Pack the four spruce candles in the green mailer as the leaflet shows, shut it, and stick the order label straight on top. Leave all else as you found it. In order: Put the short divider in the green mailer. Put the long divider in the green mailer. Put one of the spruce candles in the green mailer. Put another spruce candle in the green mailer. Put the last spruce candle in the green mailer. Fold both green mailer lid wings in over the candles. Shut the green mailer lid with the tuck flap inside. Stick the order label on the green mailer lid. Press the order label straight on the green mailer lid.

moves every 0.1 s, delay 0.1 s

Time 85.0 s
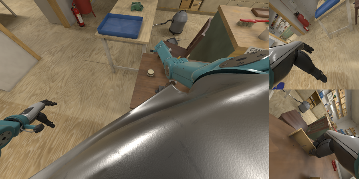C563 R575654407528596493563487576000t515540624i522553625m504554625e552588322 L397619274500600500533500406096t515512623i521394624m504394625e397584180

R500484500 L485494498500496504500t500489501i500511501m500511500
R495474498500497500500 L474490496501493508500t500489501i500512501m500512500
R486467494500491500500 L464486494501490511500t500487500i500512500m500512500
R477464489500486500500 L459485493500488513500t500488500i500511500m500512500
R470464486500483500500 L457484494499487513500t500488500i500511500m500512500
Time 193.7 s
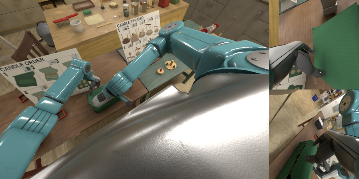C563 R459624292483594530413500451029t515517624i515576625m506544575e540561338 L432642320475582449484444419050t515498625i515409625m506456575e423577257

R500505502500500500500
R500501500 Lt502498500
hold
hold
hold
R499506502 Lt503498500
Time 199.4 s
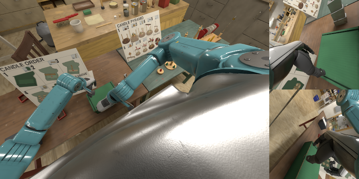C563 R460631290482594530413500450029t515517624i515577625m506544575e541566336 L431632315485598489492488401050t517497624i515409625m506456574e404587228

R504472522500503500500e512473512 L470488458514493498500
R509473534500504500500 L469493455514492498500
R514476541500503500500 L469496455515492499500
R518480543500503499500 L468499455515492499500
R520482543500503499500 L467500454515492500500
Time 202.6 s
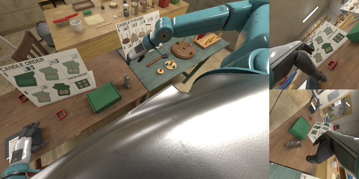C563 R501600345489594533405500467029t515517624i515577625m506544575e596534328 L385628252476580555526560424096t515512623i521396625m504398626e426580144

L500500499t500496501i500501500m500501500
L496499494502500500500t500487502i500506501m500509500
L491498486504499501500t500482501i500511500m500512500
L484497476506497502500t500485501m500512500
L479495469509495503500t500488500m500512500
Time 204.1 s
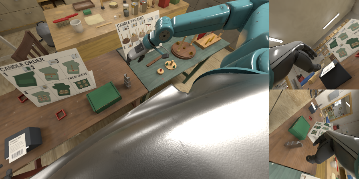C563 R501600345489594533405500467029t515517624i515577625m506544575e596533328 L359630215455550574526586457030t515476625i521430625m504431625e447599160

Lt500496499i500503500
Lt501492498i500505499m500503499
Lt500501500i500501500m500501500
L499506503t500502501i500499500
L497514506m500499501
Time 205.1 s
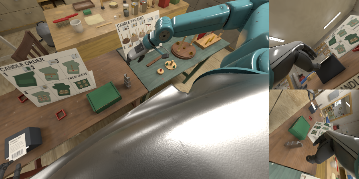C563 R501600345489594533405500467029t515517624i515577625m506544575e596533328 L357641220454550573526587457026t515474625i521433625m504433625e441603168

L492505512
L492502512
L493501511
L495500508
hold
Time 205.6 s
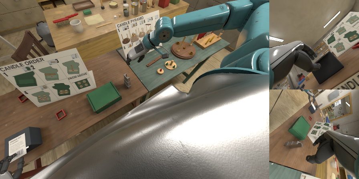C563 R501600345489594533405500467029t515517624i515577625m506544575e596533328 L353643226454550573526586457026t515474625i521433625m504433625e437604172

hold
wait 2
Lt500498500m500501500
Lt500494500i500504500m500505500
Lt500494500
Lt500494500i500504500m500505500
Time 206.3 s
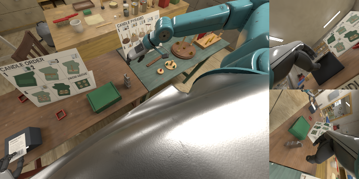C563 R501600345489594533405500467029t515517624i515577625m506544575e596533328 L352643226454550573526586457021t515471625i521434625m504435625e437604172

Lt500495500i500504500m500505500
Lt500495500i500504500m500505500
Lt500495500i500504500m500505500
Lt500495500i500505500m500505500
Lt500495500i500505500m500505500
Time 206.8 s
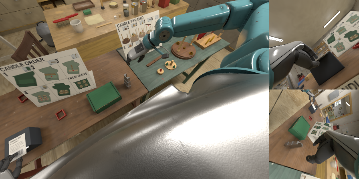C563 R501600345489594533405500467029t515517624i515577625m506544575e596533328 L352643226454550573526586457006t515463625i521440625m504443626e437604172

Lt500495500i500505500m500506500
Lt500499499i500505500m500500499
Lt500499499i500505500m500500499
Lt500495498i500502499m500504498
L500501500t501489497i499504498m500506499
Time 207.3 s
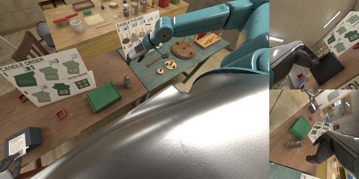C563 R501600345489594533405500467029t515517624i515577625m506544575e596533328 L352643226454550573526586457002t515462625i521446626m504445626e437604172

Lt501484495i499506497m500507498
Li499508496
Lm501508496
hold
hold
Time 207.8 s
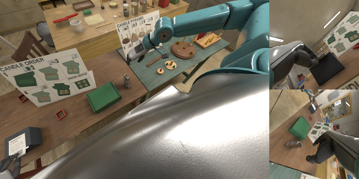C563 R501600345489594533405500467029t515517624i515577625m506544575e596533328 L352643226454550573526587457000t515458624i521446625m504445626e437604172

L500497500500499499500
L500492500
L501486498500500499500
L503481495
L504474493
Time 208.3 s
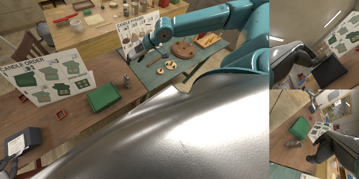C563 R501600345489594533405500467029t515517624i515577625m506544575e596533328 L353638225454551573527586457000t515457624i521446624m505447625e440603168

L505469493
L504466493
L504464494e512491483
L502459496
L501456498
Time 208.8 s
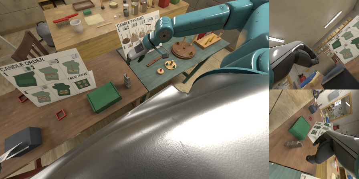C563 R501600345489594533405500467029t515517624i515577625m506544575e596533328 L355619222454551573527586457000t515457624i521446624m505447625e447597158

L501460499
L501471500
L500484500
hold
hold
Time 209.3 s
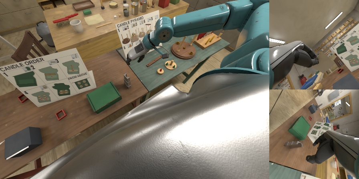C563 R501600345489594533405500467029t515517624i515577625m506544575e596533328 L355606222454551573527586457000t515457624i521446624m505447625e447592151

hold
B499498504
B495492513
B489482527
B483473542
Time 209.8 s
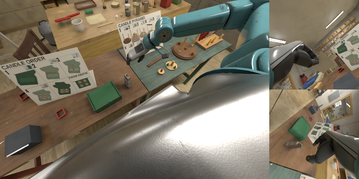C563 R501600345489594533405500467029t515517624i515577625m506544575e597533328 L355607222454551573527586458000t515457624i521446624m505447625e448593151

B479465554
B476459563
B474454569
B473452572
B473453572
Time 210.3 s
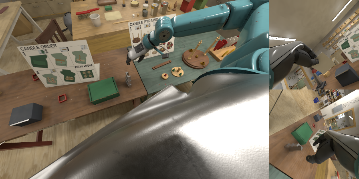C563 R501600345489594533405500467029t515517624i515577625m506544575e596533329 L355606222454550573527586458000t515457624i521446624m505447625e447593151

B474455569
B476459563
B480465554
B484473542
B489481529
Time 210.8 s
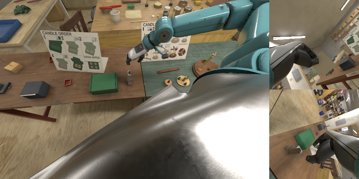C563 R501600345488594533405500467029t515517624i515577625m506544575e595533328 L355606222454550573527586458000t515457624i521446624m505447625e446593151

B494490515
hold
hold
hold
hold
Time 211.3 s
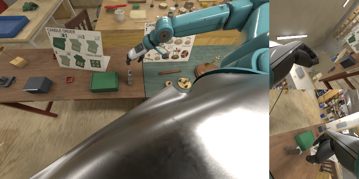C563 R501600345489594533405500467029t515517624i515577625m506544575e596533328 L355606222454550573527586458000t515457624i521446624m505447625e447593151

hold
hold
hold
hold
Re501507498
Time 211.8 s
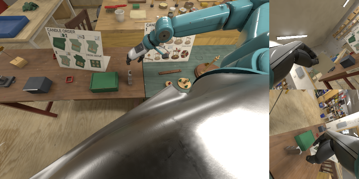C563 R501600345489594533405500467029t515517624i515577625m506544575e596533328 L355606222454550573527586458000t515457624i521446624m505447625e447593151

Re502510498
Re503513497
Re503514497
hold
Re501510498
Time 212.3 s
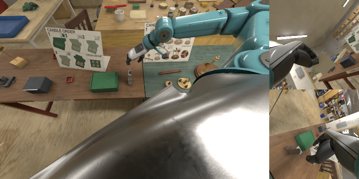C563 R501600345489594533405500467029t515517624i515577625m506544575e597539327 L355606222454550573527586458000t515457624i521446624m505447625e447593151

Re502513497
Re502513497
Re502513497
Re501513497
Re500513497
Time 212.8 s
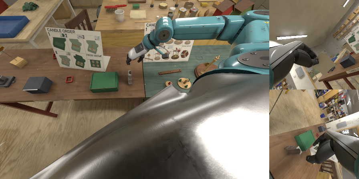C563 R501600345489594533406500467029t515517624i515577625m506544575e598546326 L355606222454550573527586458000t515457624i521446624m505447625e447593151

Re500514497
Re500516496
Re499517496
Re499518495
Re498521494
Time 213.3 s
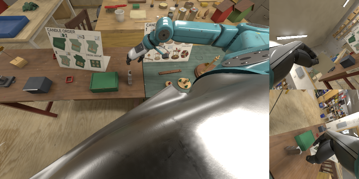C563 R501600345488594533406500467029t515517624i515577625m506544575e598554324 L355606222454550573527586458000t515457624i521446624m505447625e447593151

Re496524493
Re494528492
Re492531491
Re489534489
Re485536487
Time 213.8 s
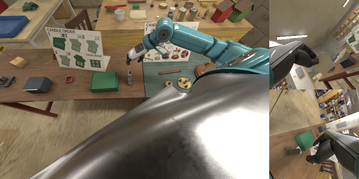C563 R501600345488594533406500467029t515517624i515577625m506544575e594569319 L355606222454550573527586458000t515457624i521446624m505447625e447593151

Re481537486
Re477538485
Re474536484
Re481523489
hold
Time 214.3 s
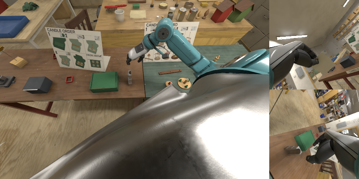C563 R501600345488594533406499467029t515517624i515577625m506544575e584587311 L355606222454550573527586458000t515457624i521446624m505447625e447593151

hold
hold
hold
Le495491490
Le490483482
Le487480481
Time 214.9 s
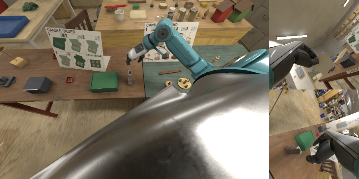C563 R501600345489594533405500467029t515517624i515577625m506544575e584587311 L355606222454550573527586458000t515457624i521446624m505447625e445589148

Le487481484
Le486481485
Lt501490496i500508497m500505498e486481487
Le485480488
Le484479489
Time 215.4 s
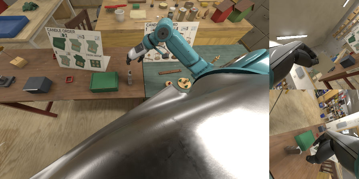C563 R501600345488594533405500467029t515517624i515577625m506544575e584587312 L355606222454550573527586458000t515457624i521446625m505447626e438579140

Le483480491
Le482479492
Le481478493
R496502501499502500500t500504500i500495500 L504501505500501500500
R490505504497506499500 L510501514
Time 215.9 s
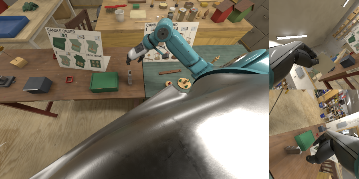C563 R501600345489594533405500468029t515517624i515577625m506544575e583587312 L355607222454550573527586457000t516457624i521446624m504447626e429569136

R482508508494510499500t500501500i500499500 L518502525500503500500
R475511510492513499500t500508499i500493499m500500499 L526503535500504500500
R471514512491515499500t500501500i500499500m500499500 L530505541500505500500
R471515512491516500500t500506499i500494499m500500499 L532505542500505500500
R473517511491517501500t500498501i500502501m500500501 L532504542500506500500
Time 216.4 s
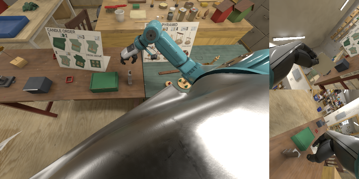C563 R489606349497598522401499489019t515523624i515571625m506543574e569591315 L367608238458550576524586456000t516457624i521446624m504447626e433578141

R474520511491517501500 L533504543500506500500
R477523510491517502500 L532505543500506500500
R481525509491516502500t500499500 L532505543500506500500
R486525506492514502500e484511488 L532504542500506500500
R491520504495511502500 L533504542500505500500
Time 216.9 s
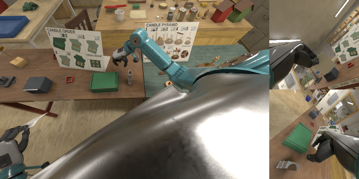C563 R478618354499600505402498519022t515521625i515572626m506544575e557596312 L385611261466550580519587454000t516457624i521446624m504447626e435590151

R496513502497507502500 L532505542500505500500
R499506501 L532505543501506499500
L532505543500506499500
R500500500 L532505543500506500500
L532504542500506500500
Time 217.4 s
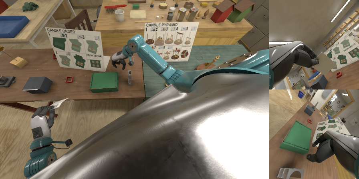C563 R476622354497600501404497527022t515521624i515572626m506544575e556598310 L402613284474550583515587452000t516457624i521446624m504447626e439602167

L532505542500506500500
L532505543500505500500
L532505543500505500500
L532504543500506500500
L532505542500506500500
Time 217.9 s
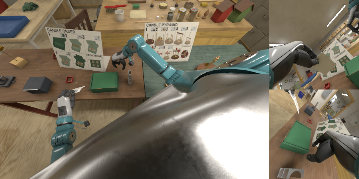C563 R476622354497600501404497527022t515521624i515572626m506544575e556598310 L419616307481549585510587452000t516457624i521446624m504447626e443609186

L532505542500505499500
L532505543500505499500
L532504542499506500500
L531504541499506500500
L527504535500505500500
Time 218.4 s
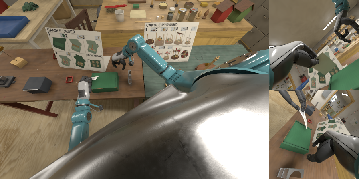C563 R476622354497600501404497527022t515521624i515572626m506544575e556598310 L437618329490550586506587451000t516457624i521446624m504447626e447610207

L520503527500503500500
L512501516500502500500
L506500507
hold
hold
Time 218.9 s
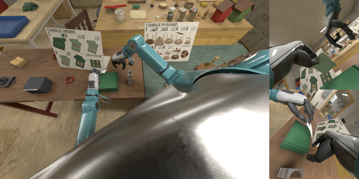C563 R476622354497600501404497527022t515521624i515572626m506544575e556598310 L445619340494549587504587451000t516457624i521446624m504447626e449609215

hold
R497502501 L499509498500501501500
R494503501 L498516497500501503500
R490505500 L497519497499501503500e488500500
R489506500 L498517497499502503500e488499501
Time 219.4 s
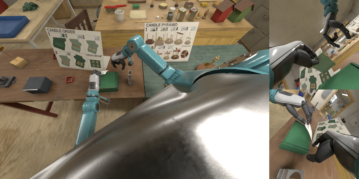C563 R474623355497600501404497527022t515521624i515572626m506544575e554598310 L444624339493549587501587451000t516457624i521446624m504447626e446609215

R487507501 L499515497e493499501
R485507502 L501513497e498500501
R485508501 L501513495e499501498
R485508501 L500515492e499501496
R487506501 L500516490e499501496
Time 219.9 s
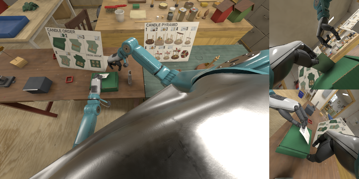C563 R466628355497600501404497527022t515521624i515572626m506544575e547598310 L444632336494550587498587450000t516457624i521446624m504447626e444609214

R489506500 L501517491e499500497
R492504500 L501517493
R494503501 L501516495
L500510498
R499501500
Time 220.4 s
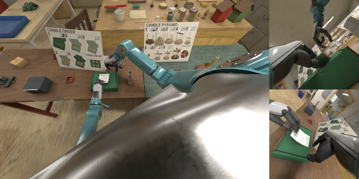C563 R462630355497600501404497527022t515521624i515572626m506544575e544597310 L444640333494550587498587450000t516457624i521446624m504447626e443609214

L500500500
hold
R498500500
R490502499
R479504498
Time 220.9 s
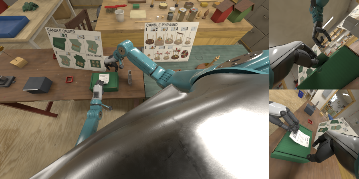C563 R460630355497600501404497527022t515521624i515572626m506544575e542597310 L444640333494550586498587450000t516457624i521446624m504447626e443609214

R469507497
R464508496e476491507 Lt501490497m500506497
R468512497e482489509
R477516499e488491507
R487518499500501501500e492495502
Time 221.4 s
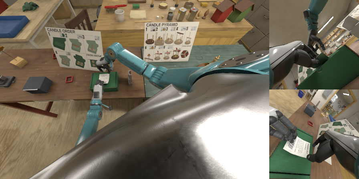C563 R445636354497600501404497527022t515521624i515572626m506544575e532593313 L444640333494550586498587450000t516458624i521446625m504447626e444609214

R494519499
R498516500
R499513500
hold
hold
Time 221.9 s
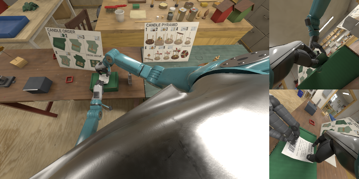C563 R443642354496600501404496528023t515520624i515572626m506544575e530593312 L444640333494550587498587450000t516458624i521446625m504447626e443609214

R501503500t500501500
hold
Lt501492497i499506498m500504498
Rt500501500 Lt500497499i500502499m500501499
Lt500501500i500499500m500499500
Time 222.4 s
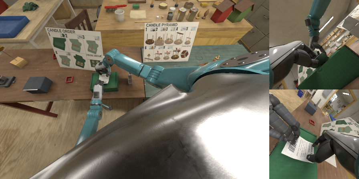C563 R443642354497600501404496528022t515521624i515572626m506544575e530593313 L444640333494550587498587450000t516458624i521446625m504447626e443609214

Lt500501500m500499500
Lt500502500i500498500m500498500
Rt500502500 Lt500503500i500497500m500497500
Lt500508500i500494500m500493500
Lt500511500i500493501m500492500
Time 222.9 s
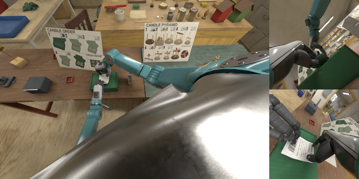C563 R443642354497600501404496528022t515521624i515572626m506544575e530593313 L444640333494550587498587450001t516460624i521443625m504444626e443609214

Lt499511500
Lt499508500i500498501m500497500
hold
hold
hold
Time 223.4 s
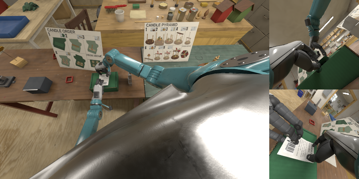C563 R443642354497600501404497528022t515521624i515572626m506544575e530593312 L444640333494550587498587450020t516472624i521438626m504437626e443609214

L500500490t498500500
L500499480
Rt498501500 L496497475t498498499
R501502500 L489493476
R500496500t497499500 L478488481t499498500
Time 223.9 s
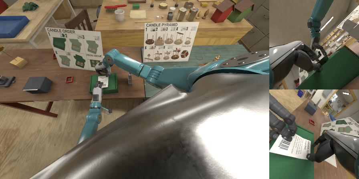C563 R443642354497600501404496528020t516523624i515572626m506544575e530593312 L443639326494550586498587450019t515471624i521438626m504437626e442610205

R500490498 L469483486t500498500
R501490483t500499500e512504500 L464480489
R502497469t501499500e517509495 L465480489t500498500
R502503474e512508494 L471483491t501499500
R501506490 L478488493t501499500
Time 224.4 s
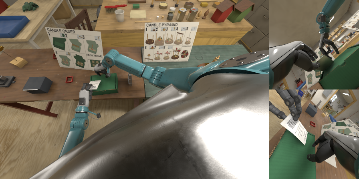C563 R443640346496600501404496528021t515522624i515572626m506544575e535595311 L427630319494550586498586450016t514469624i521438626m504437626e429607196

R500509499 L488494497
R500510500 L496498499
R500506500
R500502500
R500496500
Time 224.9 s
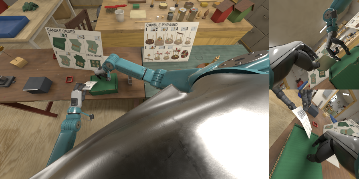C563 R443643345496600501404496528022t515522624i515572626m506544575e534596311 L423627317494550586498587450016t515468624i521438626m504437626e427607195

R500490497
R502490483 Lt500500501
R503496469 L500500500
R502503475
R500506490
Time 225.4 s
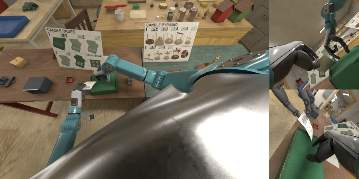C563 R444640336496600501404496528022t515521624i516572626m506544575e537598307 L423627317494550586498587450016t515469625i521438626m504437626e427607195

R499509499 Lt501500500
R500511501
R500507500
Lt500500499
hold
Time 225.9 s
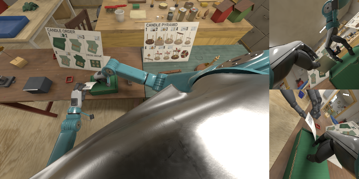C563 R444643336496600501404496528022t515521624i515572626m506544575e537599306 L423627317494550587498587450016t516469625i521438626m504437626e427607195

hold
hold
hold
R501492500 L493490500t500504500i500497500m500497500
R502480500 L485480499t499511500i500491500m500491500
